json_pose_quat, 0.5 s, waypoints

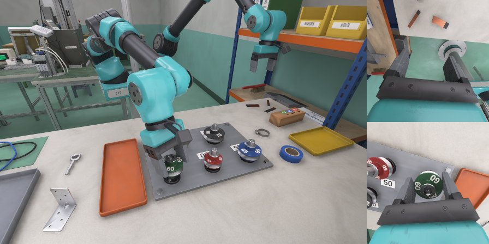R 904 -161 65, 33 10 -94, 27 -96 -1, 59. L 642 430 170, 1 0 -100, -26 -97 0, 78. Camera 1194 -288 380, -75 41 -52, 48 88 0
{"right": {"position": [0.904, -0.161, 0.065], "rotation": [0.027, -0.976, -0.132, -0.172], "gripper": 0.059}, "left": {"position": [0.642, 0.430, 0.170], "rotation": [0.001, -0.992, 0.129, -0.007], "gripper": 0.078}}

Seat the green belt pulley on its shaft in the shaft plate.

{"right": {"position": [0.905, -0.160, 0.053], "rotation": [0.026, -0.976, -0.132, -0.173], "gripper": 0.050}, "left": {"position": [0.643, 0.430, 0.170]}}
